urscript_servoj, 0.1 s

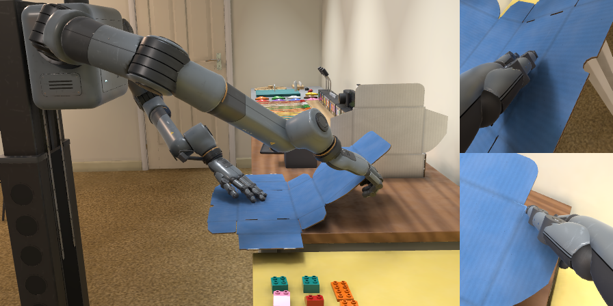R joints 66 48 -92 75 55 -20 72, 714 -132 872, 0 35 -94, 100 5 2, 0, tips 67 95 79, 27 82 105, 6 85 111, -16 79 106. L joints 5 49 -61 114 -4 -40 47, 411 89 759, 7 -3 -100, -84 54 -7, 31, tips 58 -103 74, 34 -144 93, 6 -157 96, -22 -145 96. Torso joints 708. Base. Camera 511 -1220 1247, -7 97 -25, 100 6 -4
servoj([1.1523, 0.8348, -1.6107, 1.3169, 0.9655, -0.3470, 1.2558]) # right
rq_move(255) # right
set_thumb([0.067, 0.095, 0.079]) # right
set_index([0.027, 0.082, 0.105]) # right
set_middle([0.006, 0.085, 0.111]) # right
set_ring([-0.016, 0.079, 0.106]) # right
servoj([0.0899, 0.8484, -1.0689, 1.9841, -0.0669, -0.7015, 0.8288]) # left
rq_move(172) # left
set_thumb([0.058, -0.103, 0.074]) # left
set_index([0.034, -0.144, 0.093]) # left
set_middle([0.006, -0.157, 0.096]) # left
set_ring([-0.022, -0.145, 0.096]) # left
set_torso([0.708])
set_base([0.000, 0.000, 0.0000])

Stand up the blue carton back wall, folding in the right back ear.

servoj([1.1231, 1.0046, -1.5477, 1.5572, 0.9071, -0.3612, 1.3141]) # right
set_thumb([0.066, 0.095, 0.079]) # right
set_index([0.027, 0.079, 0.105]) # right
servoj([0.1475, 0.8447, -1.1044, 1.9685, 0.0366, -0.7626, 0.8013]) # left
rq_move(214) # left
set_index([0.034, -0.142, 0.095]) # left
set_middle([0.006, -0.147, 0.108]) # left
set_ring([-0.021, -0.140, 0.102]) # left
set_base([0.000, 0.000, -0.0002])
